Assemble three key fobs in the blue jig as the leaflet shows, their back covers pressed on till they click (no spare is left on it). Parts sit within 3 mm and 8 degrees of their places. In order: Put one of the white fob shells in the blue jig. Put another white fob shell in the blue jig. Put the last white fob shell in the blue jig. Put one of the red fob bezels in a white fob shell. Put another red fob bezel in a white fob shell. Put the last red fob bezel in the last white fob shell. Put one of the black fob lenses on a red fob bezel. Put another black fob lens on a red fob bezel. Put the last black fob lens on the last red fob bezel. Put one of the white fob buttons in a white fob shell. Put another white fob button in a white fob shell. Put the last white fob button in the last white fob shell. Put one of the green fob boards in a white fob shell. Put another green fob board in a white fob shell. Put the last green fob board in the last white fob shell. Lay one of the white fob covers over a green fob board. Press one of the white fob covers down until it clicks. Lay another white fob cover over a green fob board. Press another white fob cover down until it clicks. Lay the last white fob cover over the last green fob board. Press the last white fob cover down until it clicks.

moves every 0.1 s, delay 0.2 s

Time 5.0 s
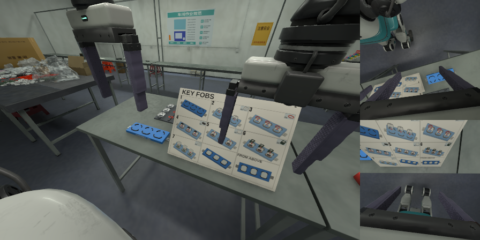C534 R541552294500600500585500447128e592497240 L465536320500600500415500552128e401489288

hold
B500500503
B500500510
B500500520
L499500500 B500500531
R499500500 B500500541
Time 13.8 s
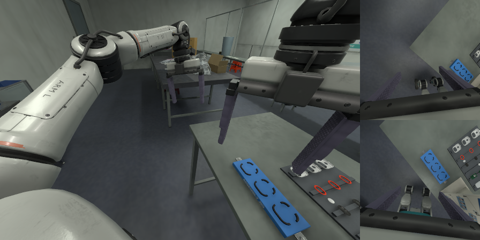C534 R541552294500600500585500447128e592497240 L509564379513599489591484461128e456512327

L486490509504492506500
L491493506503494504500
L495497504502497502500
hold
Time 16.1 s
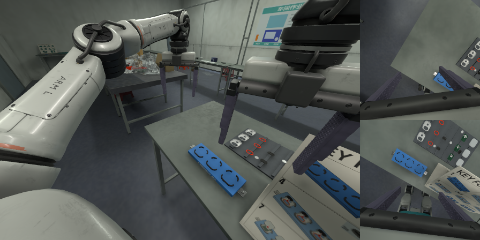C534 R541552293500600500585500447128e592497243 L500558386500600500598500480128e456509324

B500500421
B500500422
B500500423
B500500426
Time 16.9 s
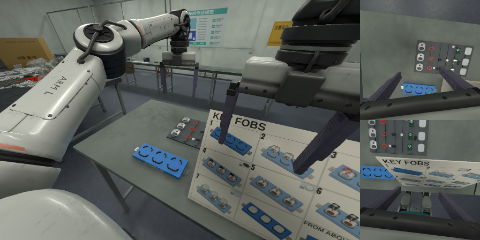C534 R541552293500600500585500447128e592497242 L500558386500600500598500480128e457509324

B500500454
L499500500 B500500462
B500500470
B500500479
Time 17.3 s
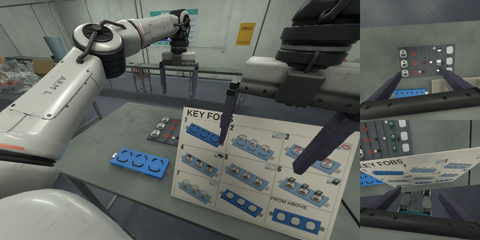C534 R541552293500600500585500447128e592497241 L500558386500600500598500480128e458509324

L499500500 B500500488
R499500501 L498500501
hold
hold
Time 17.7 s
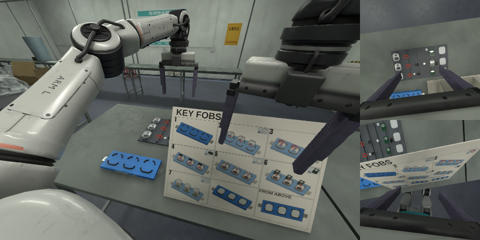C534 R541552294500600500585500447128e592497240 L499558385500600500598500480128e459508325

hold
R504500495 L495505503500500500460
R509500489 L488511506500500500460
R516500480 L479520511500500500460
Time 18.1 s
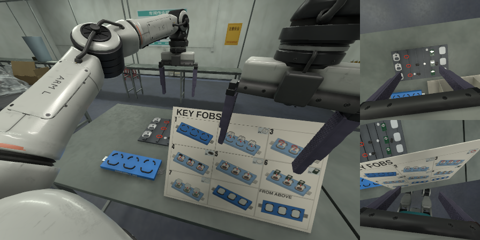C534 R541552293500600500585500447128e592497240 L499558386500600500598500480128e459508325

R522500471 L472528516
R528500465 L465536520500501500460
R532500460e529505460 L460540522500501500460
R533499458e528506456 L458541523500500500466
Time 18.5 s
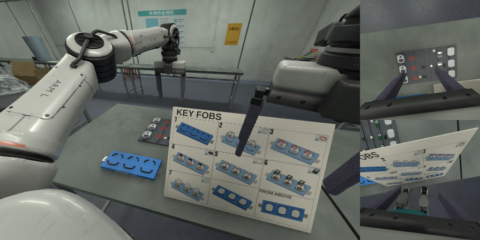C534 R549552283500600501585500447128e600498233 L488568392500600500598500479090e452512327

R532499459e525510457 L460540523
R530500462e521512460 L466540520501500500500
R528500465e517513463 L473539516501501500500
R523499471e512512470 L484535510
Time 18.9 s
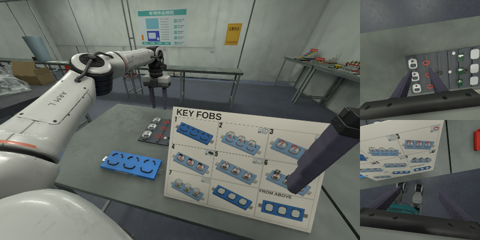C534 R564552265499600501585501447128e613501214 L470587401500600499598500479054e445522331

R518500478e508510477 L493530504
R512500485 L498522502
R507500490 L499514501
R503500495 L501507500
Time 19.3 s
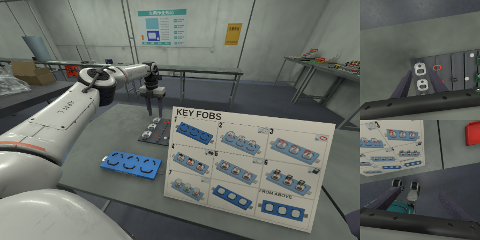C534 R573552253499600501585501447128e619507199 L464601405500600500598500478054e443531333

hold
hold
hold
hold
hold
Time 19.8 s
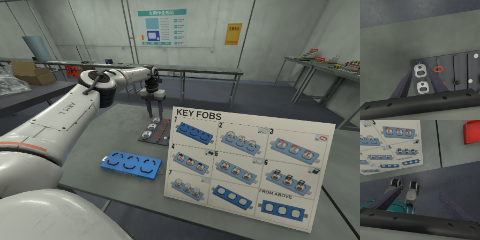C534 R574552252500600500585500448128e620508197 L464604405500600500598500478054e443532333

hold
L500504500
L501508500
L501509499
L501507499500500500486
L500504500
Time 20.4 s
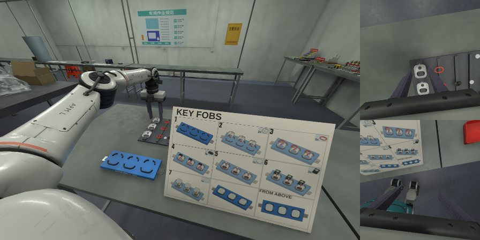C534 R574552252500600500585500447128e620508197 L464606405500600500598500478054e443533333

hold
hold
hold
hold
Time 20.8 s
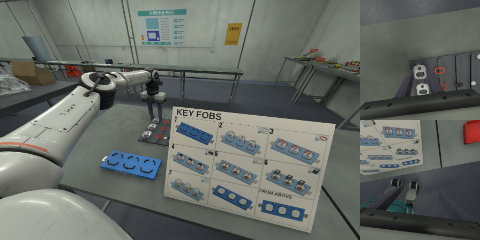C534 R574552252500600500585500447128e620508197 L464608405500600500598500478042e443534333

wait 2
L500499500
L500493500
L500486498
L498484488
L495485477
L493488467e452485488
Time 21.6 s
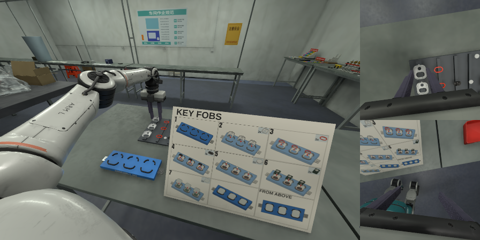C534 R574552252500600500585500447128e620508197 L465605404500600500598500478042e442532333

L492495458e447497485
L491499452
L490499447
L490500442
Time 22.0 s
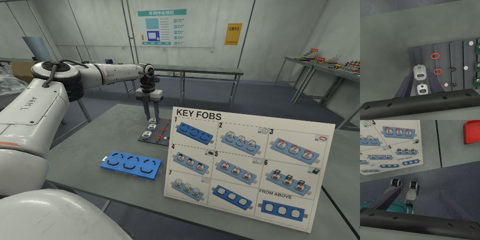C534 R574552252500600500585500447128e620508197 L462600391500600501598500478042e421526327

L489501440
L488501439
L488501439
L489501441
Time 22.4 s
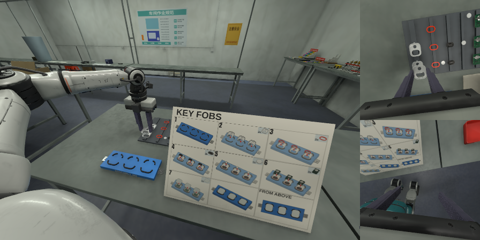C534 R574552252500600500585500447128e620508197 L458600366500600502598500478042e400529316

L490501446
L491502452
L492506462
L494510472
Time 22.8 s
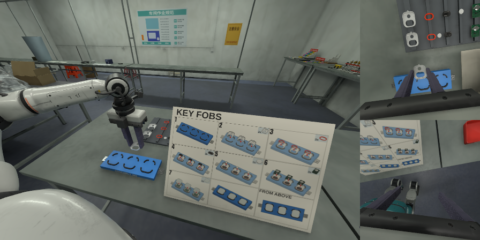C534 R574552252500600500585500447128e620508197 L453600340501600502598500478042e387539304

L497512485
L499511495
L499507499
hold
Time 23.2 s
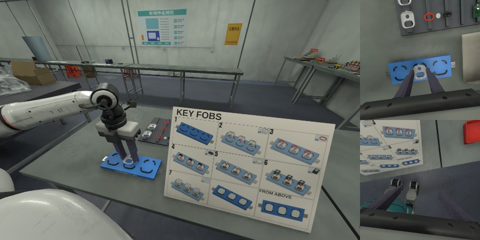C534 R574552252500600500585500447128e620508197 L451603328500600501598500478042e382545298

L500500500
hold
hold
hold
hold
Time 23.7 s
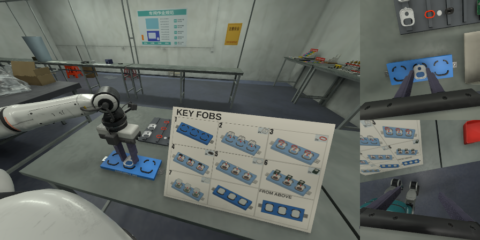C534 R574552252500600500585500447128e620508197 L451605328500600500598500478042e382545297

L501502500
L501504499
L501505499
L501505500
L500504500
L500503500
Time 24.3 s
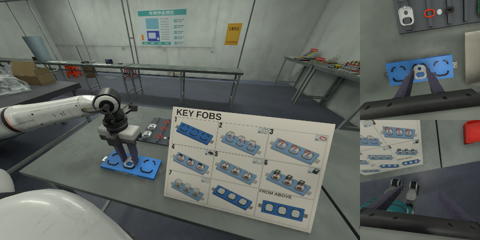C534 R574552252500600500585500447128e620508197 L451606328500600500598500478042e382545298

L500501500
L500500500500500500505
hold
hold
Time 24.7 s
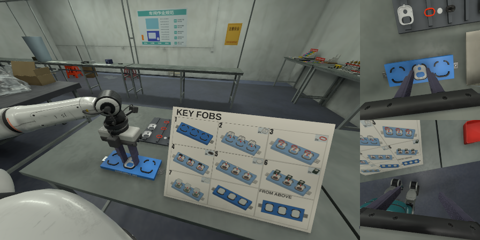C534 R574552252500600500585500447128e620508197 L451608328500600500598500478042e382545298

hold
L500499500
L500493500
L500487503500500500507
L502483514
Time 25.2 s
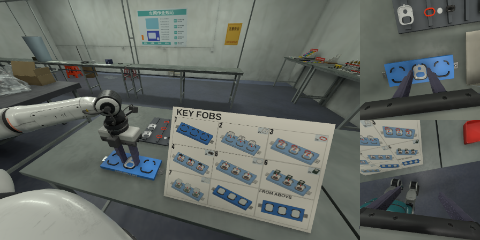C534 R574552252500600500585500447128e620508197 L451607328500600500598500478047e382545298

L505482528
L508489542
L509496553
L509499557e526477526
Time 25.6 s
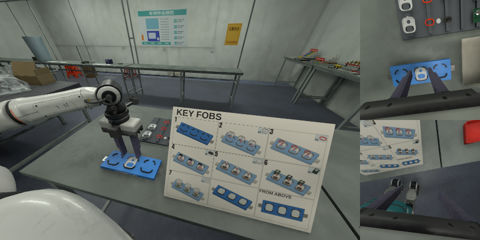C534 R574552252500600500585500447128e620508197 L452601334500600500598500478054e385541301

L510500558
R501500500 L509500558
L509501556
L509501551
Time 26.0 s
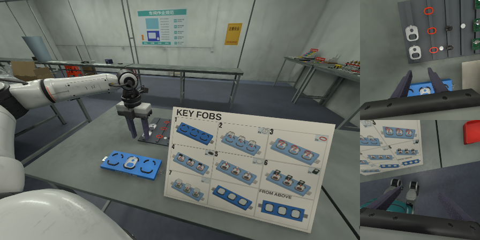C534 R574553252500600500585500448128e620508197 L456599358500600499598500478054e396532313

L507502544
L505505536
L504508527
L502510515
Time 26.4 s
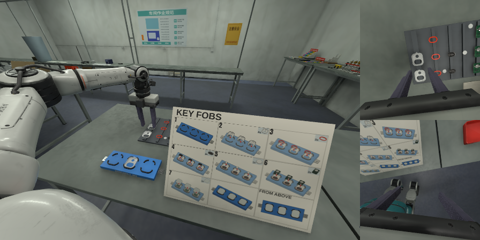C534 R575553252500600500585500447128e620508197 L460600381500600499598500478054e412528323

L500510505
L499506501
hold
hold
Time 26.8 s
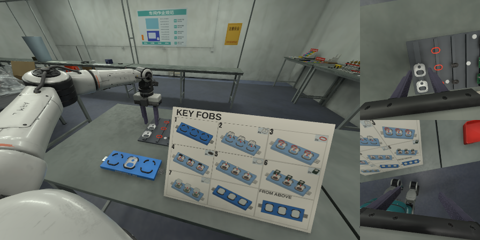C534 R575553252500600500585500447128e620508197 L461604388500600500598500478054e418530327

hold
L500500500
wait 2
L500504500
L500509500
L500510500
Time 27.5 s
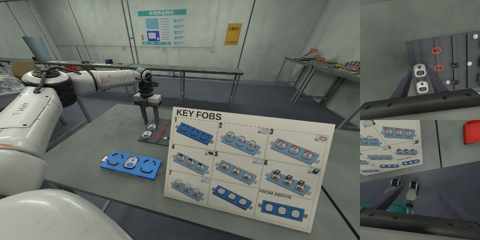C534 R575553252500600500585500447128e620508197 L461604388500600500598500478054e418530327

L500508500500500500486
L500504500
hold
hold
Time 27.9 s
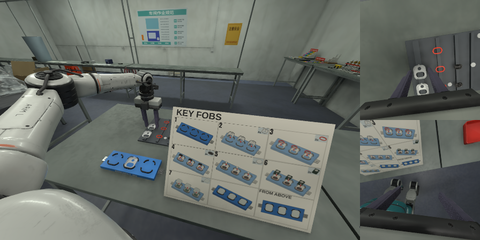C534 R575553252500600500585500447128e620508197 L461608388500600500598500478054e418531327

hold
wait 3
L500499500
L500493500
L500486497e499490498
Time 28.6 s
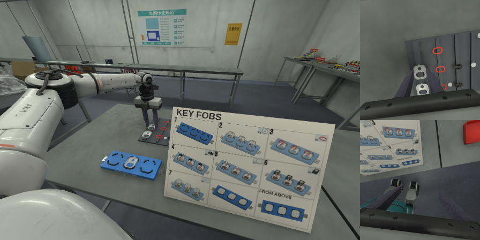C534 R575553252500600500585500447128e620508197 L461608388500600500598500478042e418531327

L502481484e489489493
L504481468
L506488454
L507496444
